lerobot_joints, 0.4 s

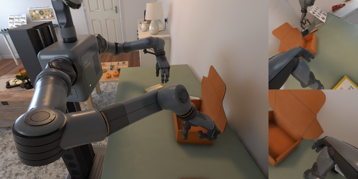R joints 55 85 -64 122 56 -53 57, 586 -251 925, 0 0 -100, 99 11 0, 73, tips 17 2 123, 28 92 125, 6 92 124, -13 40 67. L joints 6 65 -2 126 92 -74 -27, 462 238 908, -4 -6 -100, -41 91 -4, 84, tips 16 4 124, 28 -97 125, 6 -97 125, -13 -40 67. Torso joints 593. Base. Camera 427 -690 1406, -13 84 -53, 99 11 -6
{"right_j1.pos": 55.1, "right_j2.pos": 85.2, "right_j3.pos": -64.3, "right_j4.pos": 122.1, "right_j5.pos": 55.8, "right_j6.pos": -53.0, "right_j7.pos": 57.2, "right_grip.pos": 76, "right_thumb_x.pos": 16.8, "right_thumb_y.pos": 2.2, "right_thumb_z.pos": 123.1, "right_index_x.pos": 27.7, "right_index_y.pos": 91.9, "right_index_z.pos": 124.6, "right_middle_x.pos": 5.6, "right_middle_y.pos": 91.5, "right_middle_z.pos": 124.2, "right_ring_x.pos": -13.1, "right_ring_y.pos": 40.0, "right_ring_z.pos": 67.0, "left_j1.pos": 6.2, "left_j2.pos": 64.6, "left_j3.pos": -2.2, "left_j4.pos": 126.1, "left_j5.pos": 92.4, "left_j6.pos": -74.3, "left_j7.pos": -27.3, "left_grip.pos": 88, "left_thumb_x.pos": 16.2, "left_thumb_y.pos": 4.1, "left_thumb_z.pos": 123.9, "left_index_x.pos": 28.1, "left_index_y.pos": -96.7, "left_index_z.pos": 124.6, "left_middle_x.pos": 5.6, "left_middle_y.pos": -96.6, "left_middle_z.pos": 124.6, "left_ring_x.pos": -13.1, "left_ring_y.pos": -40.2, "left_ring_z.pos": 67.2, "t1.pos": 592.8, "forward.pos": 0.0, "left.pos": 0.0, "turn_left.pos": 0.0}

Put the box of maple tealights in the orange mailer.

{"right_j1.pos": 54.4, "right_j2.pos": 79.8, "right_j3.pos": -64.0, "right_j4.pos": 119.2, "right_j5.pos": 46.0, "right_j6.pos": -77.1, "right_j7.pos": 92.3, "right_grip.pos": 76, "right_thumb_x.pos": 16.9, "right_thumb_y.pos": 1.9, "right_thumb_z.pos": 123.1, "right_index_x.pos": 27.7, "right_index_y.pos": 92.1, "right_index_z.pos": 124.6, "right_middle_x.pos": 5.6, "right_middle_y.pos": 91.7, "right_middle_z.pos": 124.3, "right_ring_x.pos": -13.1, "right_ring_y.pos": 40.0, "right_ring_z.pos": 66.8, "left_j1.pos": -13.9, "left_j2.pos": 64.4, "left_j3.pos": 11.5, "left_j4.pos": 130.1, "left_j5.pos": 91.0, "left_j6.pos": -70.6, "left_j7.pos": -27.4, "left_grip.pos": 88, "left_thumb_x.pos": 16.3, "left_thumb_y.pos": 4.0, "left_thumb_z.pos": 123.9, "left_index_x.pos": 27.7, "left_index_y.pos": -96.1, "left_index_z.pos": 124.5, "left_middle_x.pos": 5.6, "left_middle_y.pos": -96.1, "left_middle_z.pos": 124.6, "left_ring_x.pos": -13.0, "left_ring_y.pos": -40.2, "left_ring_z.pos": 67.1, "t1.pos": 592.7, "forward.pos": 0.0, "left.pos": 0.0, "turn_left.pos": 0.0}
